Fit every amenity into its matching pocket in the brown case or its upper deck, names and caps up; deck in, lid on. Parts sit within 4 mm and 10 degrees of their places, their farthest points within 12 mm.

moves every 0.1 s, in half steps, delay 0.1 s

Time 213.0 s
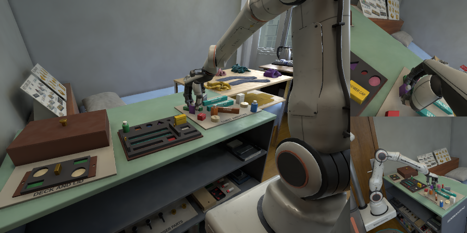C526 R517592464498600504452496587028t521542677i534592678m509591678r486557594l469556585e560483346

Rt501507498i499498499m500498499r500500498l501500498
Rt501512497i499497499m500498498r500500496l501501496
Rm500496498r500500496
Ri499494499r500500496l501501496
Rt501510498m500495499r500500496l501501497
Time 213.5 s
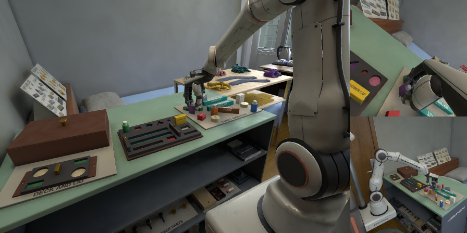C526 R517592464498600504452496587026t521543676i534591678m509590677r486557590l470557581e560483346

Rt501508498i499495499m500497499r500501496l501501497
Rt501507499i500496499r500501496l500501497
R500496498t501509498r500501496l500501497
R493480493500494500500t501507498m500498499r500501496l500501497
R483464488498486500500r500501496l500501497
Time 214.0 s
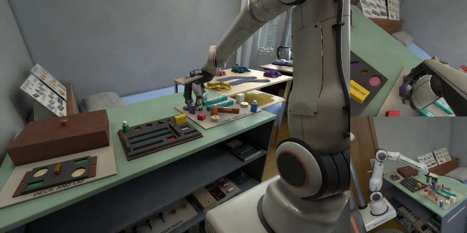C526 R517592464498600504452496588026t521543677i534591678m509590677r486558584l470558576e560483346

R468464479498476502500t500508498m500497499l500501497
R459478472496468502500r499502498
R454488469494464503500t501509498r499502498
R452492469494464503500t501510498i499495499m500496499
R452496469494466503500r500501499
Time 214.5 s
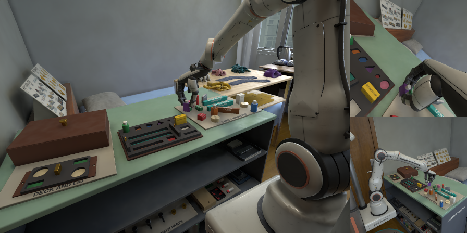C526 R508586458497600501433498574026t521543676i534591678m509590677r486560580l469560573e560483345

R454496469494466503500
R452498469492464501500i499494498
R452496469492464501500
R452496469494466501500
R452494469494466503500
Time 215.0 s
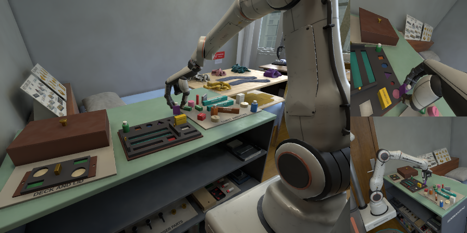C526 R495585450498600494412501548026t521543676i534591678m509590678r486561580l469560572e557485350

R452496469494464501500
R454498469494466499500
R452500467494466499500
R454502469494468501500
R465510478494474501500
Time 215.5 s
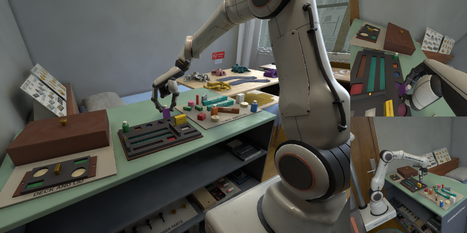C526 R482585441502599490402504517026t521543676i534591678m509590678r486561580l469560572e552488357

R478518484496482500500
R491514491
hold
R502498500
Rt501507498i500496499m499498499
